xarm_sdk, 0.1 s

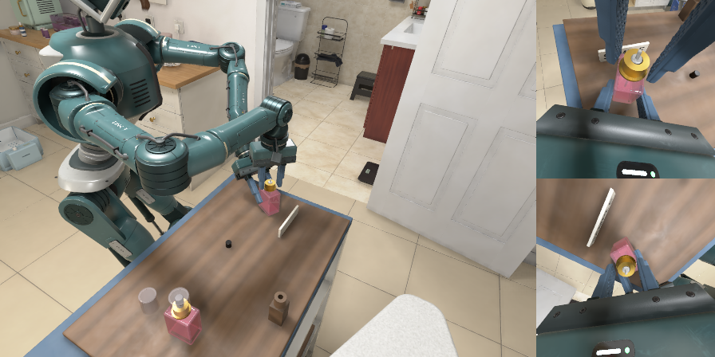R 483 -216 106, -1 0 -100, -97 -25 0, 38. L 475 -204 48, 40 -66 -64, -86 -50 -2, 38. Base. Camera 428 -904 637, 6 80 -60, 100 -3 5
right.set_servo_cartesian([483.0, -216.3, 105.9, 179.7, 0.2, -75.7])
right.set_gripper_position(295)
left.set_servo_cartesian([474.9, -203.6, 47.5, -177.8, -50.4, -61.4])
left.set_gripper_position(291)
base.move(0.0, 0.0, 0.0)

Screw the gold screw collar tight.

right.set_servo_cartesian([483.2, -216.3, 106.7, 179.8, 0.2, -49.7])
left.set_servo_cartesian([474.9, -203.6, 47.4, -177.6, -50.4, -61.6])
left.set_gripper_position(215)
base.move(-0.1, -0.1, 0.0)
